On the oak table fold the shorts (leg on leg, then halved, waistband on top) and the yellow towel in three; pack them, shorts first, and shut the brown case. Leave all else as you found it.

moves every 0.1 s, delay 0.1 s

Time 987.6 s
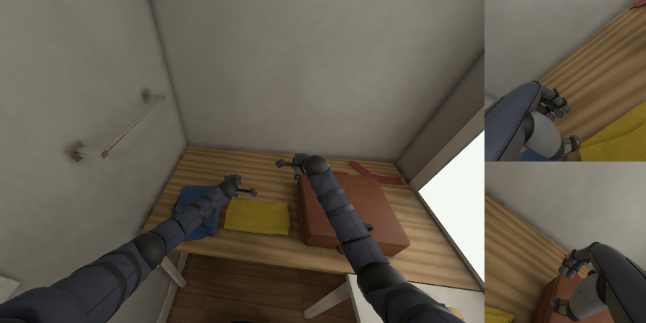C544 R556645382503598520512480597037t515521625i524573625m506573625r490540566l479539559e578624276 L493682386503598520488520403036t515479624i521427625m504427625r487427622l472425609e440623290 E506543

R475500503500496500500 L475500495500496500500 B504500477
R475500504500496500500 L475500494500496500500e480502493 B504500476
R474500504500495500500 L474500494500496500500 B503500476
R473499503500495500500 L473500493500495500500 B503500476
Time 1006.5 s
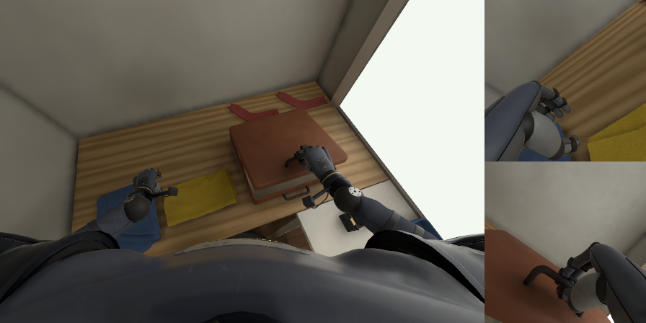C564 R553648325481582554472443577000t514541623i523552625m505550624r490543555l478542551e624602225 L419675309493598519533520408036t515479624i521427625m504427625r487427622l472425609e384604217 E500563

R500493501
R499494501499500499500
R500495501
R500497500
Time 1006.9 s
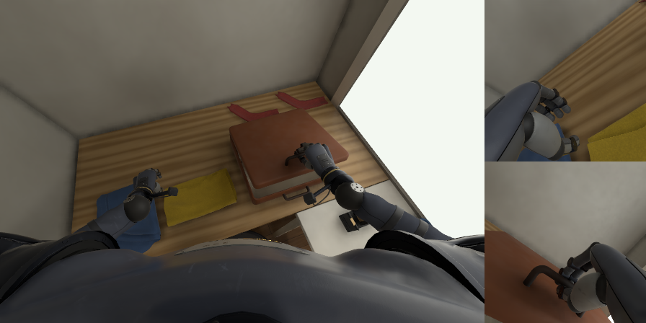C564 R553646326481583552472444578000t514541623i523552625m505550624r490543555l478542551e626600228 L419675309493598519533520408036t515479624i521427625m504427625r487427622l472425609e384604217 E500563

Ri498488495
R500499499500500500500
hold
R500498499
R500496500499500500500
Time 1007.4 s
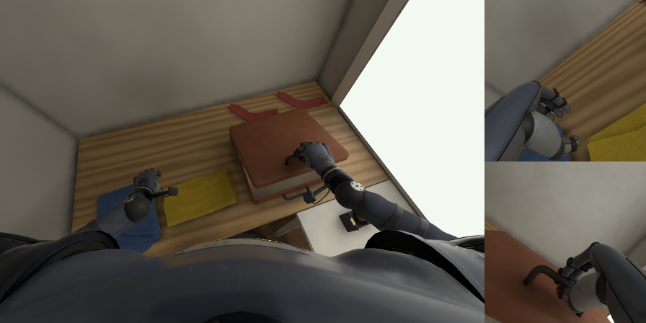C564 R553646326481583552472445578000t514541623i524552625m505550624r490543555l478542551e626600229 L419675309493598519533520408036t515479624i521427625m504427625r487427622l472425609e384604217 E500563

R499493501
R498489504498499499500
R497486506496499499500
R497482508495500498500
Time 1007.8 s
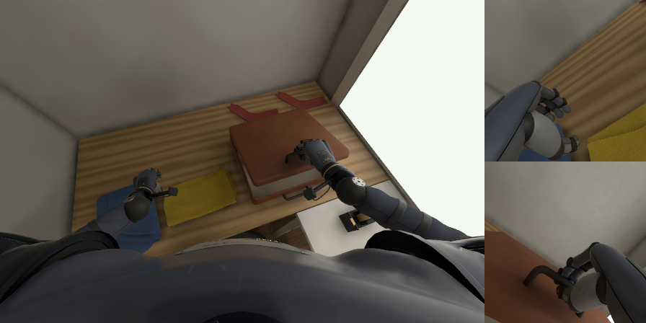C564 R552642328482585549471448580000t514541623i524552625m505550624r490543555l478542551e628597234 L419675309493598519533520408036t515479624i521427625m504427625r487427622l472425609e384604218 E500563

R496481510495500498500
R496479511495499498500
R495479511495499498500
R495480511495500498500
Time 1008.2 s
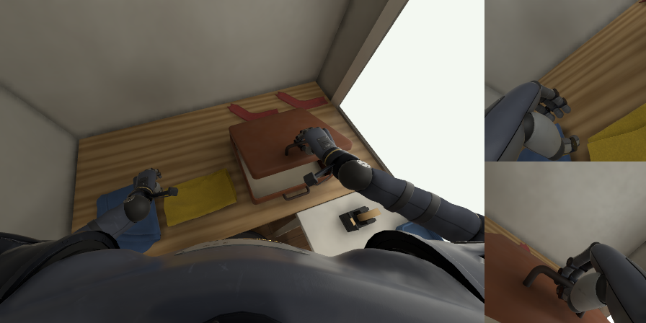C564 R550634333485589542470455584000t514541623i524552625m505549624r490543555l478542551e630593244 L419675309493598519533520408036t515479624i521427625m504427625r487427622l472425609e384604217 E500563

R495481512494500498500
R495481512494499498500i496488494m500497498
R495481513495499498500
R494482513495500498500
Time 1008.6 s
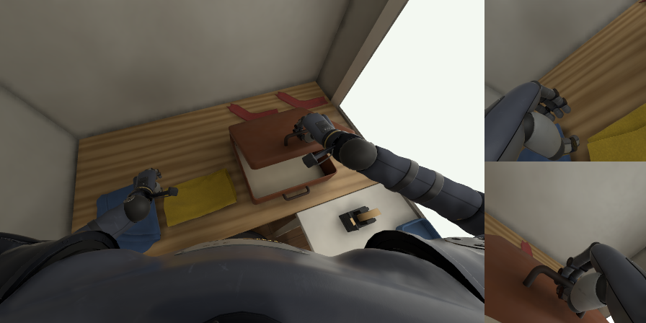C564 R548627338487593535469463588000t514541623i524551625m505550624r490543555l478542551e629591254 L419675309493598519533520408036t515479624i521427625m504427625r487427622l472425609e384604217 E500563

R494482514495500498500e495496525
R494482514495499498500m500493496
R494482514495499498500
R494483515495500498500
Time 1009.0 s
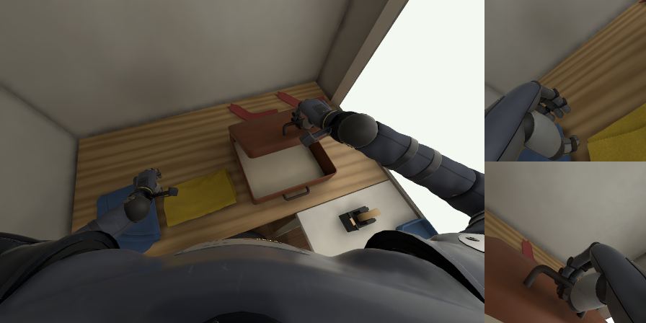C564 R546621344490596527467471590000t514541623i524552624m506549624r490543555l478542551e626590265 L419675309493598519533520408036t515479624i521427625m504427625r487427622l472425609e384604217 E500563

R494484515495500498500
R494485513496500498500
R495487511496500499500
R496490508
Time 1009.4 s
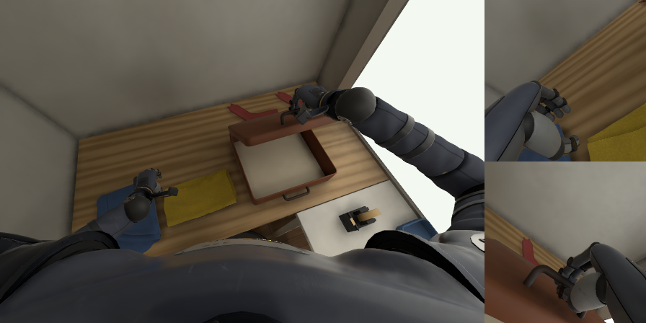C564 R544616350493598520467479592000t514541623i524551624m506549623r490543555l478542551e622590274 L419675309493598519533520408036t515479624i521427625m504427625r487427622l472425609e384604217 E500563

R498493504499500500500
R499495501
hold
hold
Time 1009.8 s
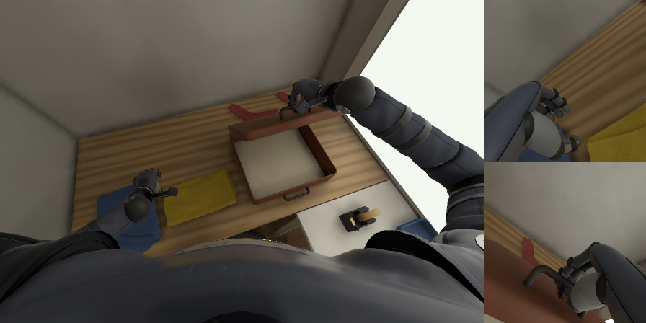C564 R543615352493598518467480592000t514541623i524551624m506549623r490543555l478542551e620590276 L419675309493598519533520408036t515479624i521427625m504427625r487427622l472425609e384604217 E500563

hold
R499497500500499499500
R498496502499499499500
R496494507498500499500
R495491511497500498500
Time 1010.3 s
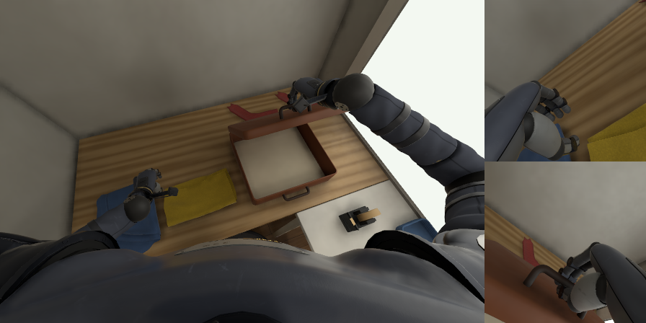C564 R542614354494598517467482593000t514541623i523551624m506549623r490543555l478542551e619590279 L419675309493598519533520408036t515479624i521427625m504427625r487427622l472425609e384604217 E500563

R494489515495500498500
R493488518494500498500
R492488519494499498500
R492489519495499498500
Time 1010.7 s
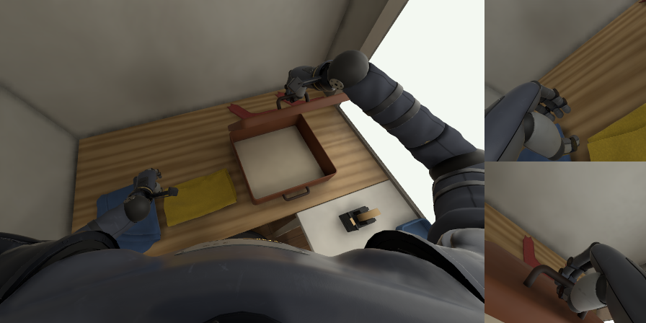C564 R540610361497600509466491594000t514541623i523551624m506549623r490543555l478542551e612588288 L419675309493598519533520408036t515479624i521427625m504427625r487427622l472425609e384604217 E500563

R492489519495500498500
R492490519495500498500
R491490519495500498500
R491491519495500498500
